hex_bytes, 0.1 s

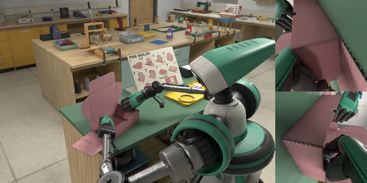R -65 675 1194, -65 63 43, -55 1 -84, 0, tips 4 55 114, 21 59 125, 4 62 125, -12 56 122, -28 58 109. L -197 697 1028, -69 49 53, -57 8 -82, 0, tips 18 -37 108, 19 -51 107, 6 -45 63, -10 -43 56, -22 -42 50. Base. Camera 734, 0 43 90, 100 0 0

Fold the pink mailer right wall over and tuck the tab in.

8187FE814800800800FFF8078147EF7F67E67FB80B7FA7F4800800800800800800800800800800800800FE7800800800800800800800800800800800800800800800800800800
